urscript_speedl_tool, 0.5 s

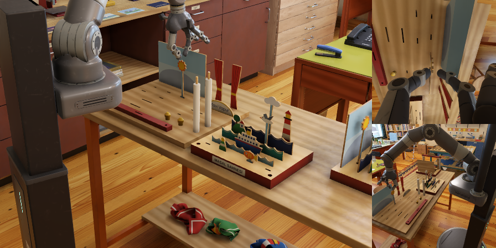R -14 693 2072, 9 99 9, 68 -12 72, 14, tips 0 -20 176, 30 124 158, 0 18 178, -30 125 157. Base. Camera 917, 0 44 90, 100 0 0

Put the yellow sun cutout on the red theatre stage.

speedl(in_tool([0.002, -0.010, 0.059, 0.00, 0.00, 0.00]), a=5)
rq_move(232)
set_thumb([0.000, 0.000, 0.000])
set_index([0.000, 0.000, 0.000])
set_middle([0.000, 0.000, 0.000])
set_ring([0.000, 0.000, 0.000])
set_base([0.000, 0.000, 0.000])
